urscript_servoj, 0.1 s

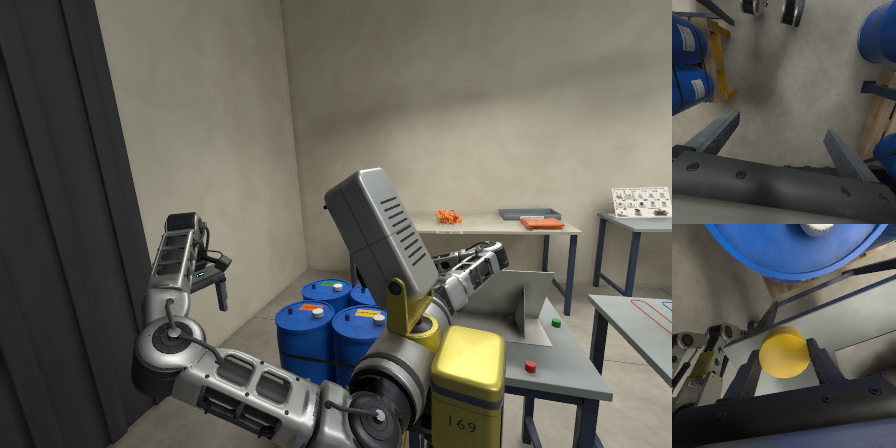R joints 68 120 -83 125 -88 74 4, 205 -482 82, -1 0 -100, 2 -100 0, 58. L joints 122 28 -87 69 -68 116 -133, 470 168 385, 0 0 -100, 0 100 0, 110. Torso joints 413. Base. Camera -125 543 712, 50 -84 -21, -86 -50 -8
servoj([1.1871, 2.0975, -1.4414, 2.1860, -1.5291, 1.2992, 0.0722]) # right
rq_move(121) # right
servoj([2.1296, 0.4836, -1.5247, 1.2052, -1.1904, 2.0188, -2.3203]) # left
rq_move(0) # left
set_torso([0.413])
set_base([0.000, 0.000, 0.0000])

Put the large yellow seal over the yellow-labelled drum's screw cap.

servoj([1.1871, 2.0993, -1.4403, 2.1887, -1.5295, 1.2997, 0.0736]) # right
rq_move(153) # right
servoj([2.1298, 0.4859, -1.5242, 1.2075, -1.1896, 2.0191, -2.3201]) # left
set_base([0.056, 0.000, 0.0084])
